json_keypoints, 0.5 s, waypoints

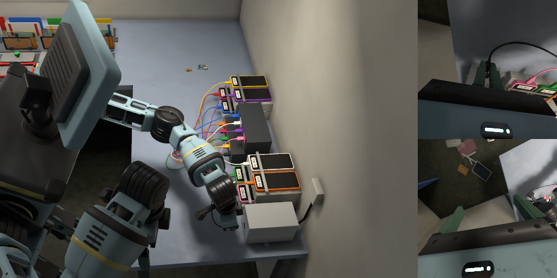R 420 -249 382, 0 0 -100, 0 100 0, 110. L 631 -7 58, 25 5 -97, -18 98 0, 10. Base. Camera 523 -656 1184, 0 67 -74, 100 7 7
{"right": {"points": [419.2, -248.7, 502.0, 419.6, -313.5, 381.9, 419.5, -183.5, 382.1]}, "left": {"points": [601.2, -12.6, 174.6, 628.0, 7.7, 58.4, 633.4, -21.5, 58.4]}, "base": [0.0, 0.0, 0.000]}

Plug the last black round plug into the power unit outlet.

{"right": {"points": [419.4, -248.8, 501.9, 419.8, -313.5, 381.8, 419.6, -183.5, 382.1]}, "left": {"points": [608.0, -11.9, 165.5, 636.0, 3.7, 49.4, 639.8, -15.9, 49.4]}}
